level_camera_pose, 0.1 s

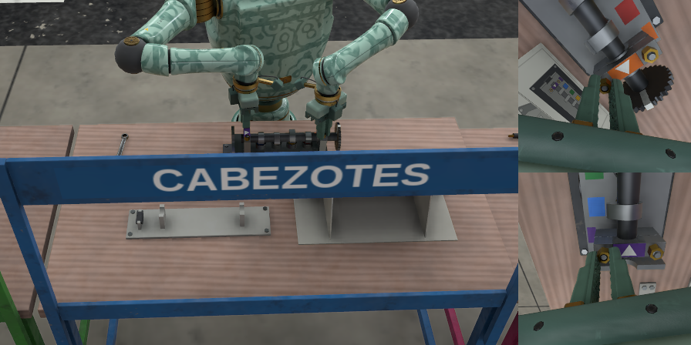R -26 1213 1428, -1 100 2, 22 2 -97, 12. L 189 1214 1382, 0 100 0, 74 0 67, 12. Base. Camera 1359, 1 70 71, 100 -1 0
R493803607499600502522502403012 L547804596500600500574500567012 B500500500

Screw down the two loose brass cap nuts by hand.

R494803607499600502471501404009 L547803595499600500598501521009
